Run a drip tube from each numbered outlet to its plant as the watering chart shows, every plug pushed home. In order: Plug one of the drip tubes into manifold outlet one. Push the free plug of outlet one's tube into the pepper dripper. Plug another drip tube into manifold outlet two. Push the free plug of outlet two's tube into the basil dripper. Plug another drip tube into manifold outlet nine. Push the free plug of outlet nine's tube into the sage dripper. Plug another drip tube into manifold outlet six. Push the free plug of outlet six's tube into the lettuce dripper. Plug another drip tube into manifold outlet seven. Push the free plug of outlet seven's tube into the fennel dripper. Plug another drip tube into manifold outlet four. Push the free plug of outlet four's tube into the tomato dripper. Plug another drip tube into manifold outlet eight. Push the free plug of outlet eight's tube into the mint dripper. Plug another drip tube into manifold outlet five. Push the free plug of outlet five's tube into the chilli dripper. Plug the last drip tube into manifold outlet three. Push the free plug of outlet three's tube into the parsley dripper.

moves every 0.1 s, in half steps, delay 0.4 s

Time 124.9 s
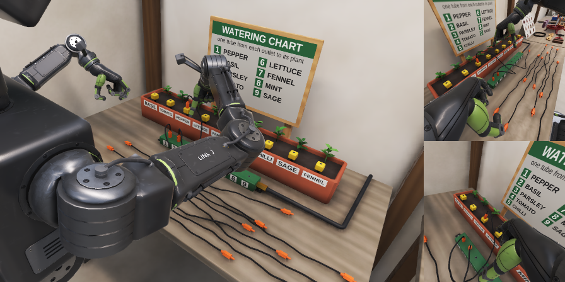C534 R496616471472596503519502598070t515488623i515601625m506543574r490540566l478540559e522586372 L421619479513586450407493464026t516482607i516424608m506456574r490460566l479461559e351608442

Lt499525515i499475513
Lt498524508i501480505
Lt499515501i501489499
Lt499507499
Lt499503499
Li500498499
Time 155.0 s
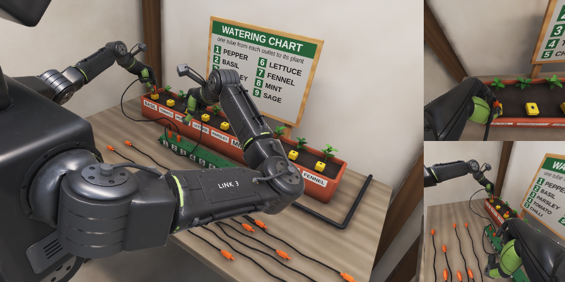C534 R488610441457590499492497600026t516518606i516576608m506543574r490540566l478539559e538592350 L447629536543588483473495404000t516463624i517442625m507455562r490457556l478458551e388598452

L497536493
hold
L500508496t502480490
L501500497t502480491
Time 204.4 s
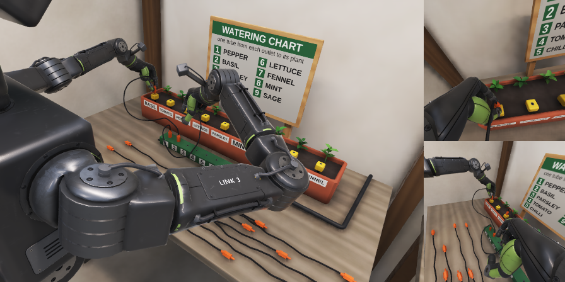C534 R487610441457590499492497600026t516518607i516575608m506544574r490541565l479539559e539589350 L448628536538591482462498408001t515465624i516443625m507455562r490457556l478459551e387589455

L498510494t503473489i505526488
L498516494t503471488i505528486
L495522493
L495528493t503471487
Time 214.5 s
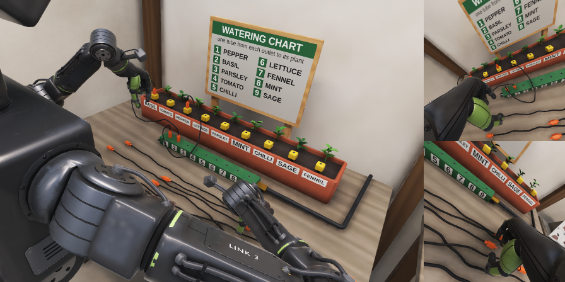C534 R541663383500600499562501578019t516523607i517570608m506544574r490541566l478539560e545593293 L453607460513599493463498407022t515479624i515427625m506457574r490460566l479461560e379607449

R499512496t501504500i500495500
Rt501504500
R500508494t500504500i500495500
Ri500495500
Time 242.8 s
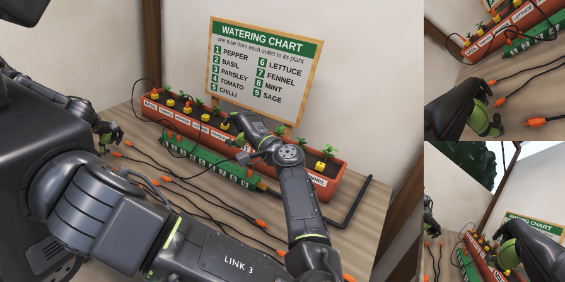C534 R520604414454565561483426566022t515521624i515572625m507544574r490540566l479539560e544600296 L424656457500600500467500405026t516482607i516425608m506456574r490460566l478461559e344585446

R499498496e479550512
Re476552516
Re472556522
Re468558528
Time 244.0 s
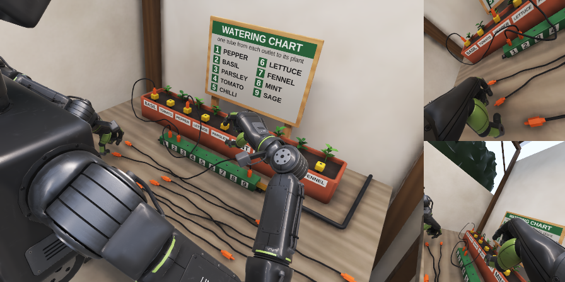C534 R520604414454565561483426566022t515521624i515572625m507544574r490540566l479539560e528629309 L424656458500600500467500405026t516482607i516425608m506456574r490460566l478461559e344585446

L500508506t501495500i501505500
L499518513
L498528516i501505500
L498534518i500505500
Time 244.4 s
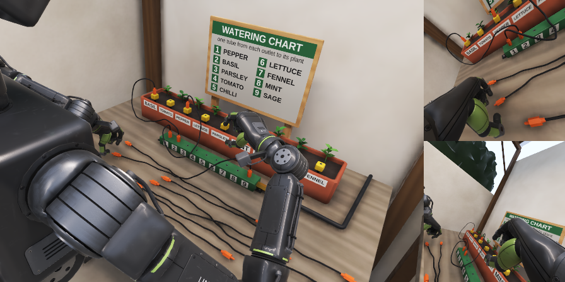C534 R520604414455565561483426566022t515521624i515572625m507544574r490540566l479539560e527629309 L424656457500600500467500405026t516482607i516425608m506456574r490460566l478461559e344585446

L498532511i500505500
L498526505t500499500i500505500
L500520500t500497500i500505500
L500514500t501496500i501505500
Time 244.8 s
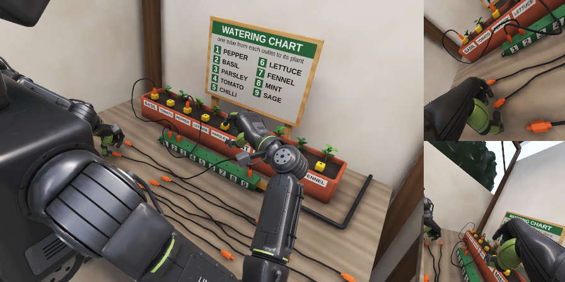C534 R520604414455565561483427566022t515521624i515572625m507544574r490540566l479539560e527629309 L424662461500600500467500405018t517477607i517430608m506456574r490460566l478461559e345587446

L499506498502498499500t501496500i501505500
Lt501496500i501505500
Lt500496500i500505500
Lt500496500i500505500
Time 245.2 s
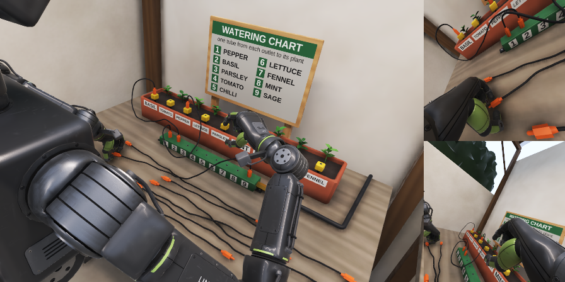C534 R520604414455565561483426566022t515521624i515572625m507544574r490540566l479539560e527629309 L424667462500600500467500405013t517474607i518436608m506457574r490460566l478461559e346589446

Lt500496500i500505500
Lt500501500i500501500
Lt500498498i500503498m500500499r500500499l501500499
Lt501495497i501505497m500500497r500500497l501500497
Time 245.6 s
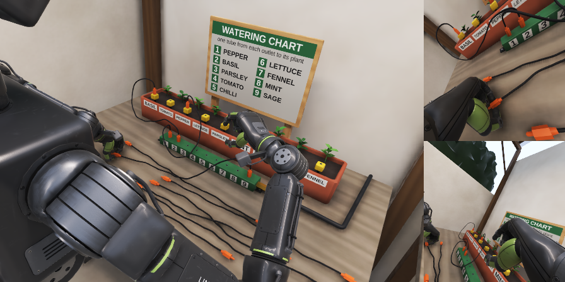C534 R520604414455565561483426566022t515521624i515572625m507544574r490540566l479539560e527629309 L424667462500600501468501405006t518470607i518442608m506457574r490460566l478461559e346589446

Lt501492496i501506496
Li501506497m500500497r500500497
Lt500493497i501507497m500500497r500500497l501500498
Lm500500497l501499498
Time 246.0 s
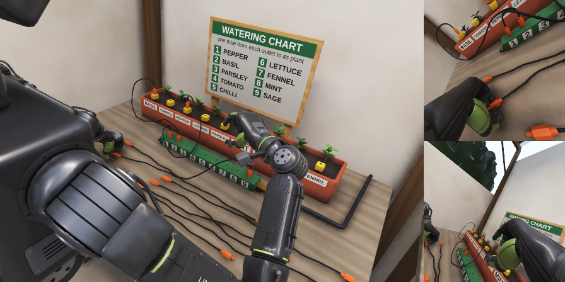C534 R520604414455565561483427566022t515521624i515572625m507544574r490540566l479539560e527629309 L424667462500600501468501405004t518469606i519443607m506457573r490460565l479461558e346589446

L500492500m500500497r500500497l500499498
L502482499497502499500i501508497m500500497r500500497l500500498
L509466495497506497500
L517450489494512496500m500500497r500499497l500499498
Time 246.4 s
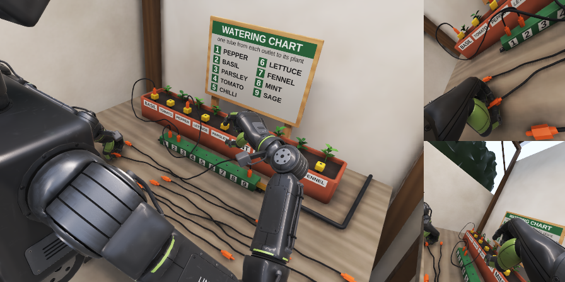C534 R520604414455565561483426566022t515521624i515572625m507544574r490540566l479539560e527629309 L424667462500600501468501405002t518467606i519443607m506456569r490460562l479460555e346589446

L529434482488520492500e487464501
L541424478485526489500
L550424474484530487500m500499498r500499499l500499498
L557428471482532488500
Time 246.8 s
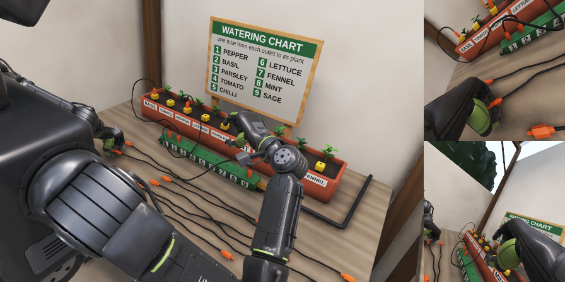C534 R520604414454565561483426566022t515521624i515572625m507544574r490540566l479539560e527629309 L426661461502600498464499407002t518467607i519443607m506456566r490460559l479460553e344586446

L566440466482532488500
L575452460482532488500r500499499
L579458456482532488500
L582460457483532485500e556490523
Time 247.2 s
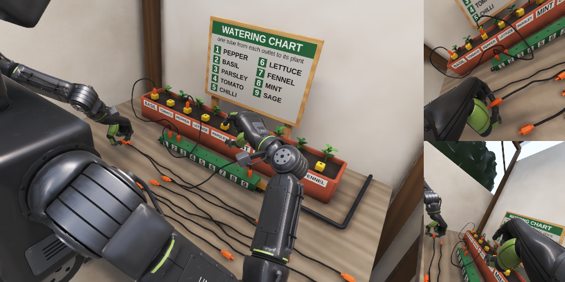C534 R520604414455565561483426566022t515521624i515572625m507544574r490540566l479539560e527629309 L437645455509598485444492418002t518467607i519444607m506456563r490459557l478458551e344580447

L582462457483532485500
L579464456482530488500
L581462455482530488500
L582462457482532486500
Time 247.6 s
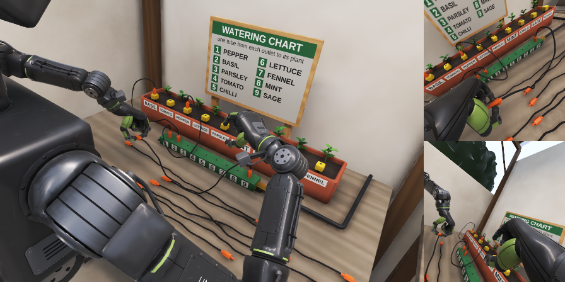C534 R520604414455565561483427566022t515521624i515572625m507544574r490540566l479539560e527629309 L454636446512594469425489435002t518467607i519444607m506455563r490458556l478458550e354577452

L582462457482532486500
R495498498 L581464455482530488500e582514507
R481500496 L581464455484530487500e584518501
R468502495 L579464456483530485500e588524496
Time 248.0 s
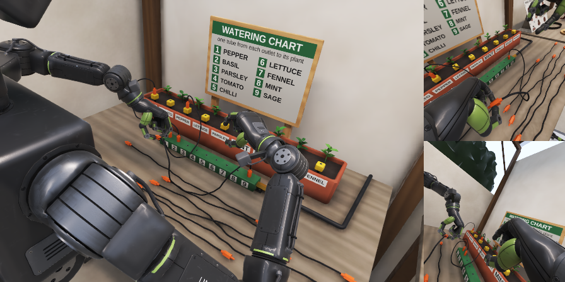C534 R520604414455565561483426566022t515521624i515572625m507544574r490540566l479539560e527629309 L473628436512588454410490457002t518467607i519444607m506455563r490458556l478458550e369578455

R454506497 L572466459484528487500e584522491
R445506498 L563472465485524489500
R452506497 L543480477490516491500
R463506499 L521488488496508495500
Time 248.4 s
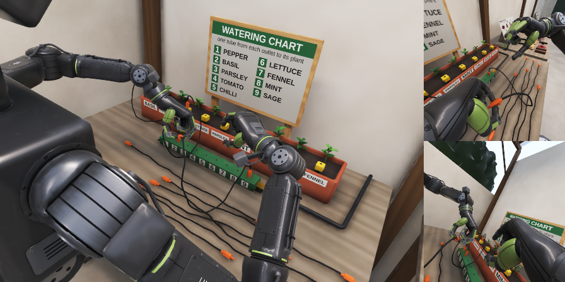C534 R517605414455565561483427566022t515521624i515572625m507544574r490540566l479539560e527630308 L491620426507580441402494480002t518467607i519444607m506455563r490458556l478458550e388582456

R477504501 L507492495499504498500
R487500501
L497498499
hold
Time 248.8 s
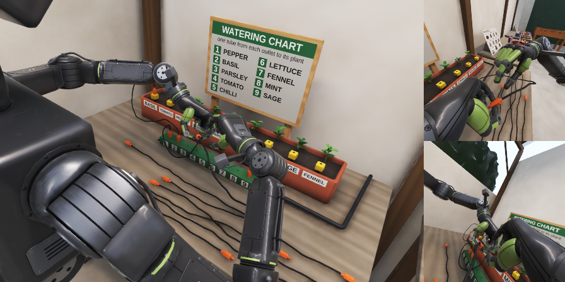C534 R508607414455565561483427566022t515521624i515572625m507544574r490540566l479539560e524632306 L501615421503575434400499494002t518467607i519444607m506455563r490458556l478458550e400585453

hold
hold
hold
L496498501
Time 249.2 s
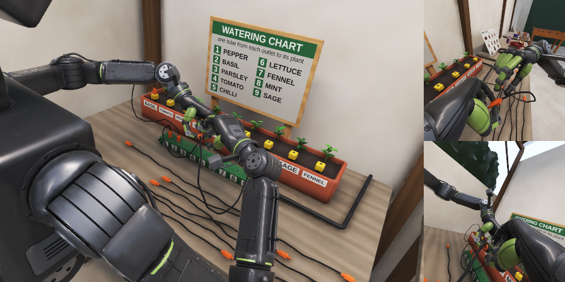C534 R506607414454565561483426566022t515521624i515572625m507544574r490540566l479539560e524632306 L501615420503575434400499495002t518467607i519444607m506455563r490458556l478458550e401585453

hold
hold
hold
hold
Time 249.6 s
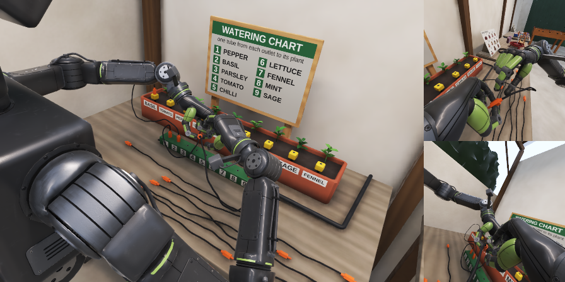C534 R506607414454565561483426566022t515521624i515572625m507544574r490540566l479539560e524632306 L501615420503575434400499495002t518467607i519444607m506455563r490458556l478458550e401585453

hold
hold
hold
hold
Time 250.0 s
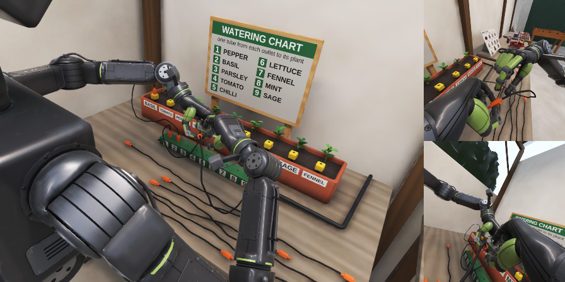C534 R506607414454565561483426566022t515521624i515572625m507544574r490540566l479539560e524632306 L501615421503575434400499495002t518467607i519444607m506455563r490458556l478458550e401585453

hold
hold
hold
hold
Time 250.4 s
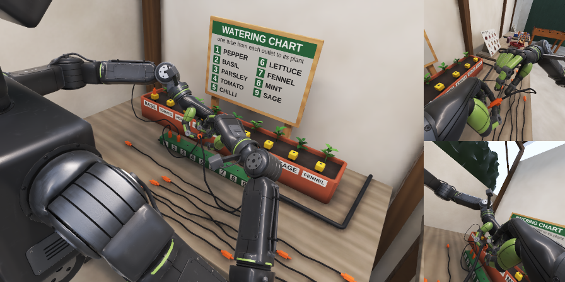C534 R506607414454565561483426566022t515521624i515572625m507544574r490540566l479539560e524632306 L501615421503575434400499495002t518467607i519444607m506455563r490458556l478458550e401585453

hold
hold
hold
R496498500t500501500
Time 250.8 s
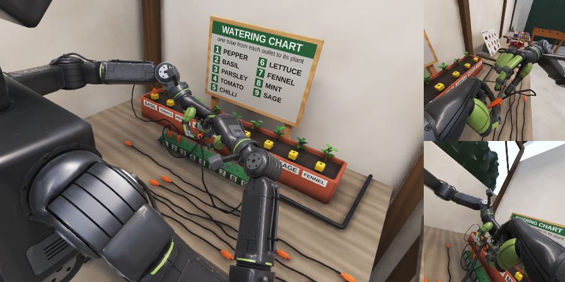C534 R506607414454565561483426566022t515521624i515572625m507544574r490540566l479539560e524632306 L501615421503575434400499495002t518467607i519444607m506455563r490458556l478458550e401585453

R489502504502498499500t500505500i500496500 Lt501495496i501506498r499499500
R482508509503496497500 Lt501496497i501505499
R480512514506494493500t500505500i500496500
R481512516505492492500t500504500i500496500 Lt500497497i501505498
R486510514505494492500t500501500i500498500
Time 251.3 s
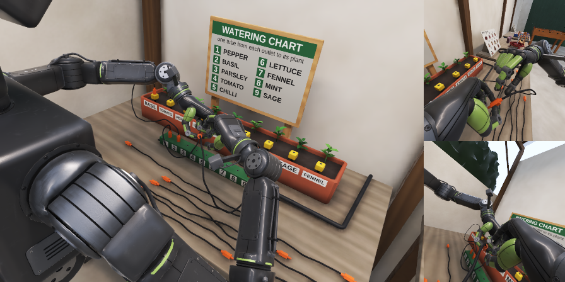C534 R506607414454565561483426565022t515521624i515572625m507544574r490540566l479539560e523633307 L501615420503575434400499495002t518467607i519443607m506455563r490458556l478458550e401585453

R492508512504496494500t500506499i500494499m500500498r500500498l500500498 Lt500498498
Rt500502500i500498500m499500500r499500500l499500500 Li501504498l500500501
Rt500506499i500495499m500500498r500500498l500500499
Rt499500500i500499500m500500501r500500501l500500501
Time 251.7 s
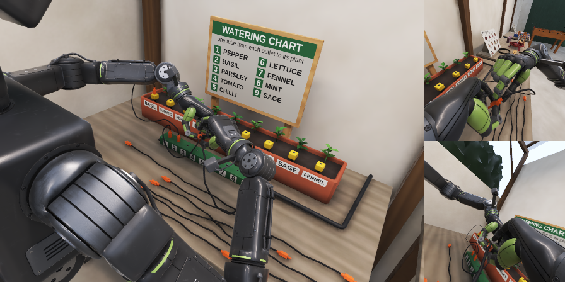C534 R502610417454565561476425562014t516527624i515567625m507544574r490540566l479539560e522634310 L501615421503575434400499495002t518467606i519443608m506455563r489457556l478458550e401585453

Rt499499500i499501500 Lm500500501
hold
L497498499t499499499
Lr500500501l501501501
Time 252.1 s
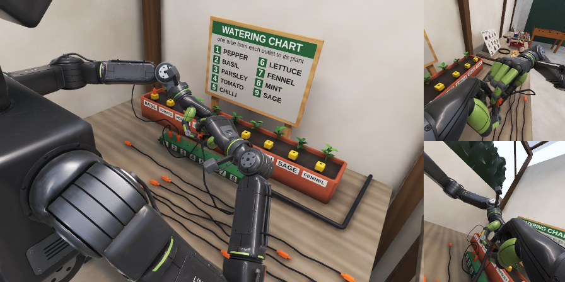C534 R502611418455565561474425560008t516531624i516563625m506544573r490540565l479539559e521635311 L501615420503575434400499495002t518466606i519443608m506455563r489457556l478458551e401585453

hold
hold
Rt500504500i500496500
hold
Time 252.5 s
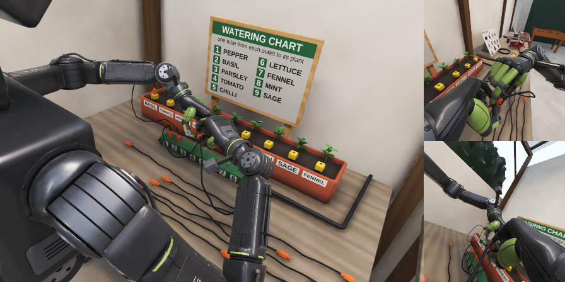C534 R502611418455565561474425560010t515529624i515565625m507544574r490540566l479539560e521635311 L501615420503575434400499495002t518466606i519443608m506455564r489457556l478458551e401585453

Rt500504500
Rt500499500i500496500
Ri500496500
hold
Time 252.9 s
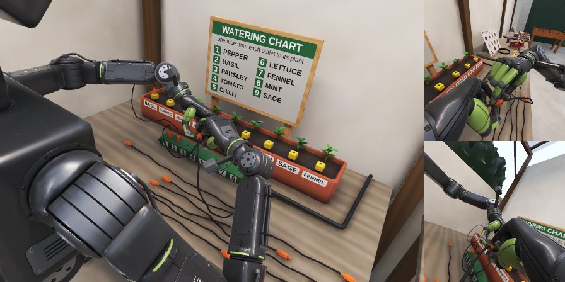C534 R502611418455565561474425561009t515530624i515564625m507544574r490540566l479539560e521635311 L501615420503575434400499495002t518466606i519443608m506455564r489457557l478459552e401585453

Ri501496500
Ri501496500 Lt501498499i501505497
Ri501495500
Rt501505499i500496499
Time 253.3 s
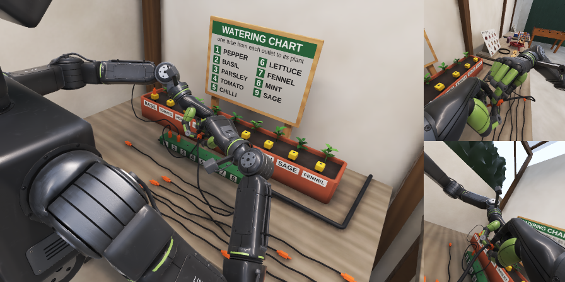C534 R502611418455565561474425561006t514530624i516559625m507544574r490540566l479539560e521635311 L501615421503575434400499495001t518466606i519444608m506455564r489457557l478459552e401585453

Rt501513497i501490496m500500498r500500498l500500498
Rt503520494i503484492m500500497r500500497
Rt502520493i503482491l501500497
Rt502517495i503484494m500500497r500500497l501501497
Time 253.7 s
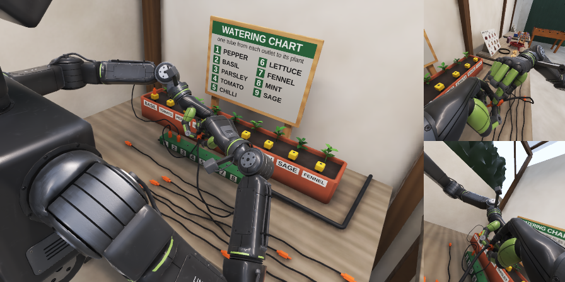C534 R502611418455565561474425560006t514529624i516556626m506544574r490540566l479539560e521635311 L501615420503575434400499495002t518466606i520443608m506455564r489457557l478459552e401585453

Rt501510498i502490497m500500497r500500497
Rt501508498i501491497m500500497l500500498
Ri501491497m500500497r500500497l500500498
Rm500500497l500500498
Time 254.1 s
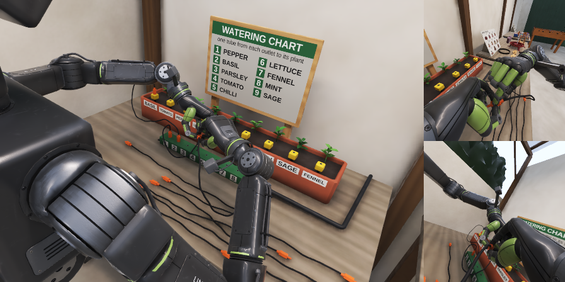C534 R502611418455565561474425560002t515533624i516555625m507544571r490540563l479539557e521635311 L501615420503575434400499495002t518466606i520443608m506455564r489457557l478459552e401585453

Rm500500497r500501497l500501498
hold
Rm500500497r500501498l500501498
Lt500498499i500504498
